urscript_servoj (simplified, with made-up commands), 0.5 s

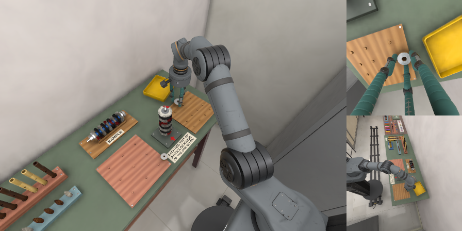R joints 9 22 56 66 -19 69 14, 624 -267 25, 0 0 -100, 90 44 0, 41. Torso joints 760. Base. Camera 252 240 726, 37 -47 -80, -77 -64 2
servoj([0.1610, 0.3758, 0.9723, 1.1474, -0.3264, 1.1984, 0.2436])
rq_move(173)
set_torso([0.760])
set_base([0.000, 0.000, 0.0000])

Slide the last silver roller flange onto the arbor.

servoj([0.1515, 0.3259, 0.7096, 1.2689, -0.3896, 1.3784, 0.0173])
rq_move(184)
set_base([0.000, 0.000, -0.0004])
